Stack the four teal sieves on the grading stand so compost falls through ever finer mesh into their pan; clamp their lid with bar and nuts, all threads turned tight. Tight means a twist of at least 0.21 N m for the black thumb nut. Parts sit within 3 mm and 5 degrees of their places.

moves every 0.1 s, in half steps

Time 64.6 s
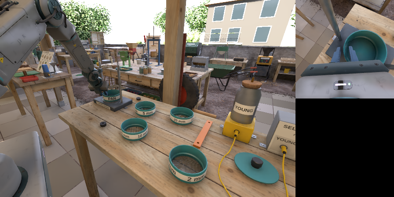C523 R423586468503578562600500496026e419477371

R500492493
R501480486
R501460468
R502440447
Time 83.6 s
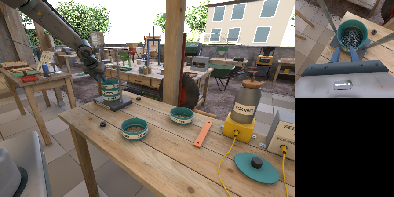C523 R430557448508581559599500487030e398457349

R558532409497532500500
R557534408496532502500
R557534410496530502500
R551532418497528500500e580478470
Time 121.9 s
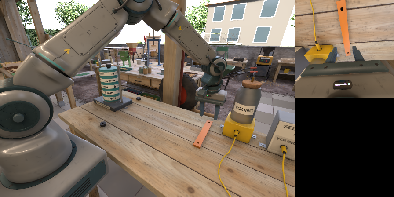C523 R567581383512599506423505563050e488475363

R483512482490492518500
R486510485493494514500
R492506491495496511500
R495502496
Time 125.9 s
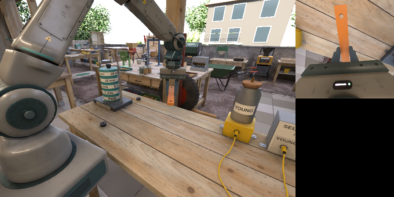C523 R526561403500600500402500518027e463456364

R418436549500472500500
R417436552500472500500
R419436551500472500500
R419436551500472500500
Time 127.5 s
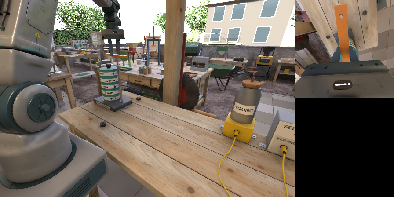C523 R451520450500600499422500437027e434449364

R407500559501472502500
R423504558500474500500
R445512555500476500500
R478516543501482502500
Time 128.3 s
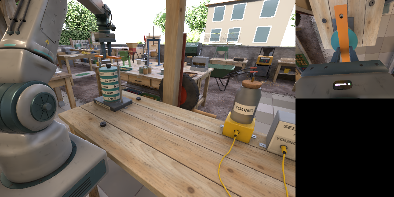C523 R438524465500600500438500422027e432457378

hold
hold
hold
R499504503
R499510506
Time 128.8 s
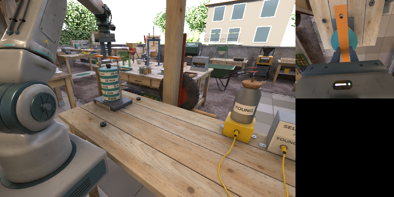C523 R438524465500600500438500422027e432457378

R501514504
R501512502
R500512500
R500510500
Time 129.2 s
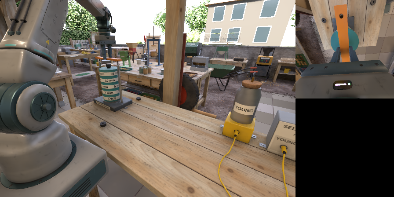C523 R438527465500600500438500422027e432458379

R500506500
hold
hold
R500510500
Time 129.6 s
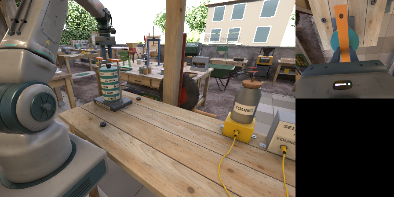C523 R438528466500600500438500422027e432458379

R500520500
R500526500
R500522500
R502512499
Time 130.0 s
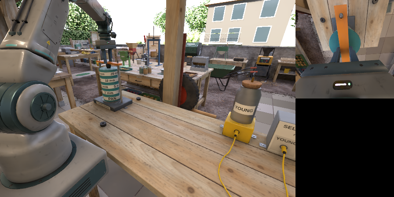C523 R438533466500600500438500422027e432459380

R502504499
hold
R500500500
R500502500500500500519
hold
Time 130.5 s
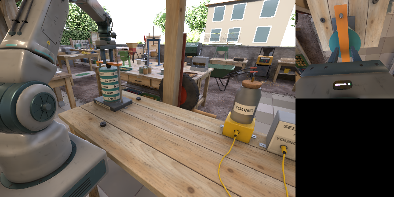C523 R438533466500600500438500422046e432459380

hold
hold
R500496500
R500484500
R501468497
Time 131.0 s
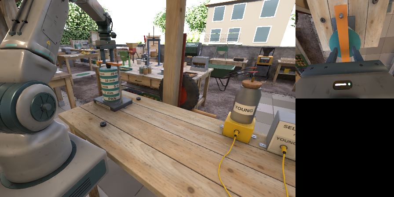C523 R438532466500600500438500422046e432459380

R501446480500498500500
R502436460500496500500
R504458430500492500500
R505494406500488500500
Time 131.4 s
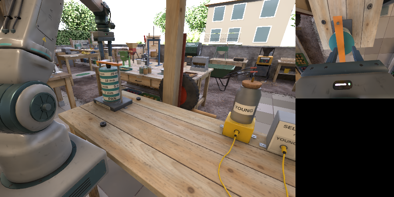C523 R438522458500600500440500420046e432452371

R506528400500486500500
R503548407500486500500
R503568421500488500500
R504580430500488500500
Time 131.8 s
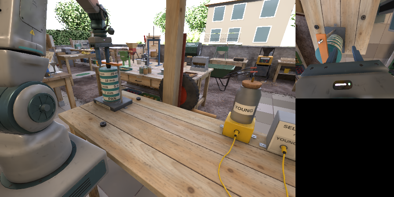C523 R439531438500600501448501414046e432444355

R504586433498488501500
R505584435497488499500
R505584435499488498500
R503584436500486500500
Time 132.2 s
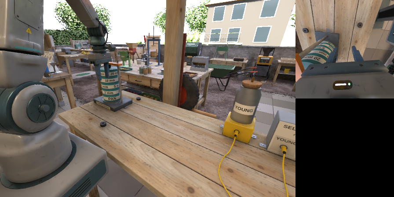C523 R440549425500600500456500410046e432443351

R502586434500488500500
R503586436500488500500
R503586436500488500500
R505584435500488500500
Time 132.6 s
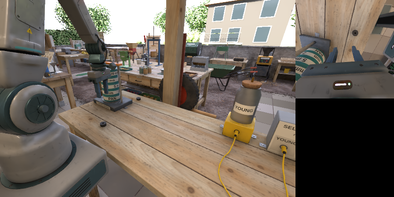C523 R441565413500600500464500407046e433443353

R503582436500488500500
R504576440500488500500
R502558456500492500500
R502538470500494500500
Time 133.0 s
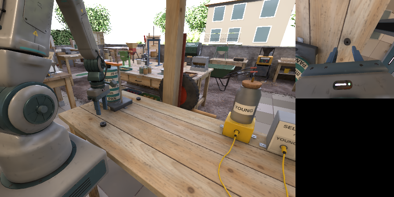C523 R441582400500600500472500404046e436446359

R502518484
hold
R500500500
hold
R500502500
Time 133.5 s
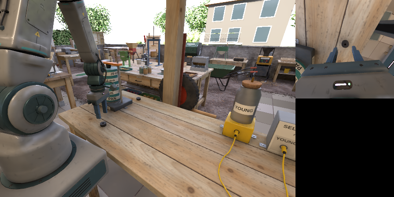C523 R441585397500600500473500404046e437447360

R499516498
R499532498
R497550499
R497560499
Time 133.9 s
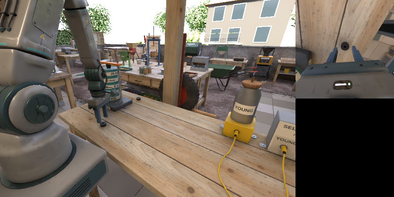C523 R441593397500600500473500404046e438450366

R499554498
R500540500
R500520500
hold
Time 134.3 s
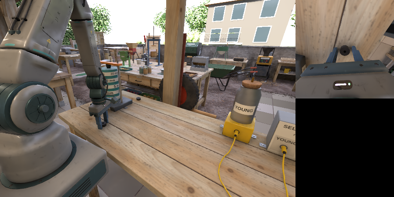C523 R441600397500600500473500404046e439456375

hold
R500500500500500500460
R500500500500500500460
R500500500500500500468
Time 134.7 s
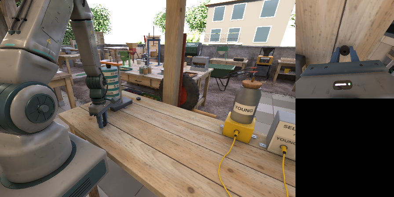C523 R441600397500600500473500404030e439456375

hold
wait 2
R500484500
R501464502500498500500
R503434512500490500500e489460440
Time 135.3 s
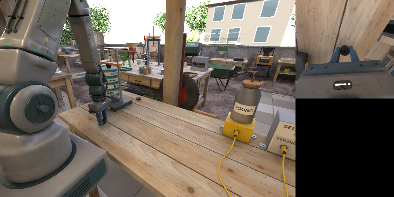C523 R441595397500600500475500403030e438454372

R508412526500480500500
R511402546500466500500
R517404558498456501500
R518408564498452501500
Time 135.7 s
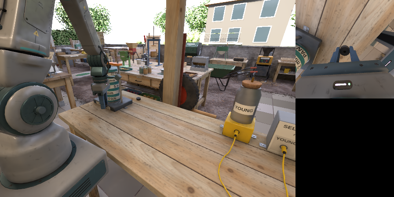C523 R443577405500600500496500400030e438446357

R517410566500450500500
R517408566500450500500
R517408566500452500500
R518410564501452502500
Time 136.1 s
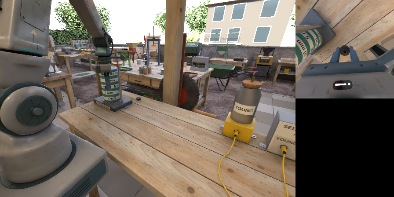C523 R447556421500600500535500406030e439444352

R518410564501450502500
R518410564500450500500
R517410566500452500500
R517410566500452500500
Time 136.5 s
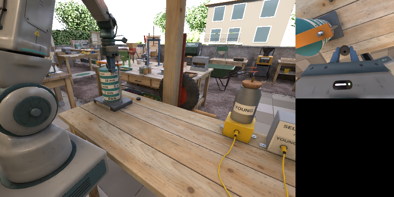C523 R451537435500600500566500425030e441444353

R517410563500452500500
R519412562500452500500
R515418559501454502500
R512438547501466502500
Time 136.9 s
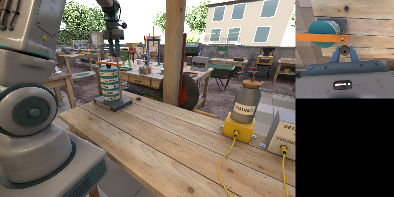C523 R454519447500600500587500451030e445448360

R508460531500478500500
R504482514500488500500
R501494504
hold
hold
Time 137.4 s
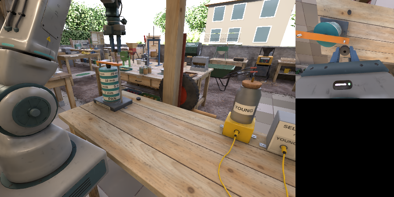C523 R455515450500600500591500458030e446450363

R499512503
R501526504
R502542506
R503546505e497504509
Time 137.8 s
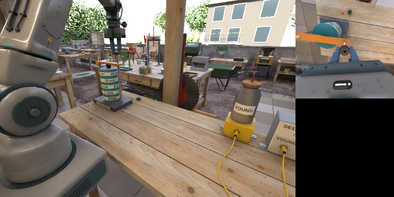C523 R455519451500600500591500457030e447451364

R502540503e496504508
R501530502502500499500
R500522500
R500516500
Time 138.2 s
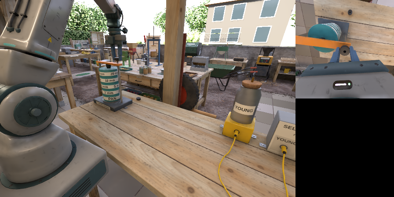C523 R455527451500600500591500457030e446451366

hold
R500504500
hold
hold
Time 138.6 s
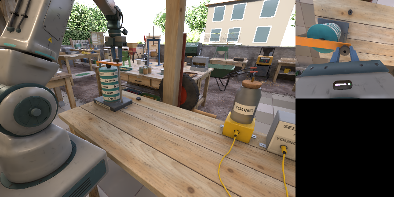C523 R455528451500600500590500457030e446451366

R500506500
R500510500500508500500
R500508500500546500500
R500506500500586500500
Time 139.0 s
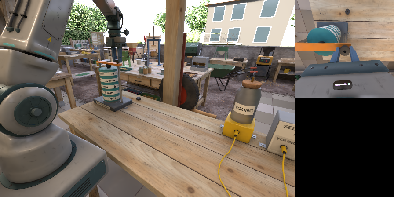C523 R455529451500600501580500439030e446451366

R499506498500608500500
R499506498497614499500
R499506498497616499500
R499504498500614500500
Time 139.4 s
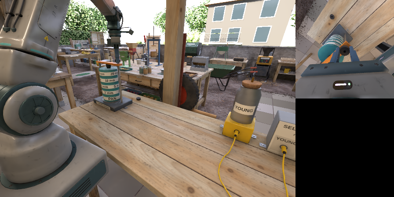C523 R455529451500600500511500401030e442451367

R499504498499614498500
R497504499497614499500
R497504499498616501500
R497504499498616501500
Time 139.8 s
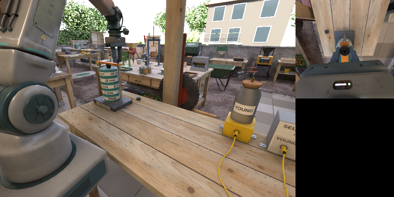C523 R455529451500600500435500424030e438451367

R498504501497614499500
R498504501497614499500
R498504501498614501500
R498504501500614500500
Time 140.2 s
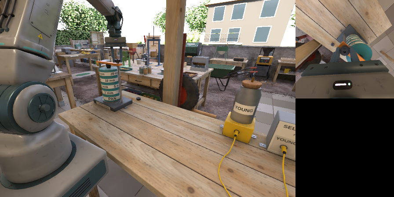C523 R455529451500600500401500485030e435451369

R498504501500614500500
R498504501500616500500
R498504501500616500500e474504508
R498504501498614501500
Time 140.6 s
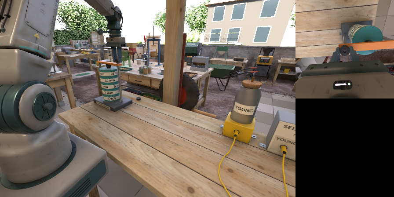C523 R455529451500600500428500569030e431451369

R498504501497614499500
R498504501499614498500
R498504501499614498500
R498504501500614500500
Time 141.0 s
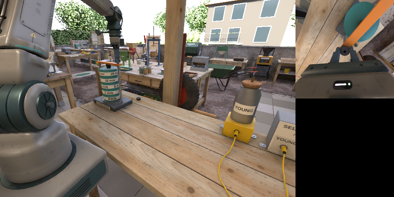C523 R455529451499600500491500600030e427452371

R497502499499616498500
R497502499497616499500
R497502499500614500500
R497502499500614500500
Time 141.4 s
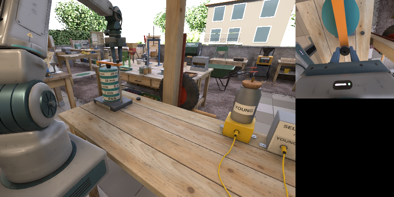C523 R456529451500600501574500568030e422453372

R497502499498614501500
R497502499500606500500e470510513
R497502499500568500500
R497502499498528501500
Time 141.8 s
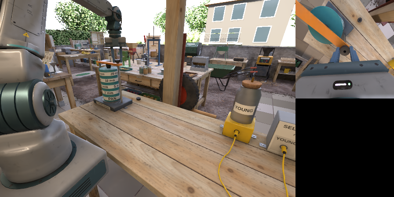C523 R456529451500600501599500514030e417455374

hold
hold
R497502499500456500510
R497502499500412500508
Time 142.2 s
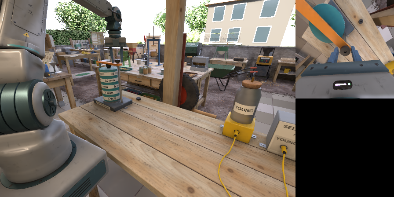C523 R455530451500600501595500532040e418454373

R500500500498392501500
R503500501498392501500
R500500500501394502500
R500498500501394502500
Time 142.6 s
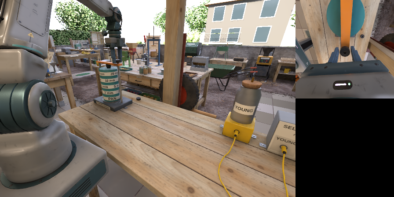C523 R455530451499600500545500589038e423453372

R502498499500392500500
R500500500500392500500
R500502500500392500500
R502500499500392500500
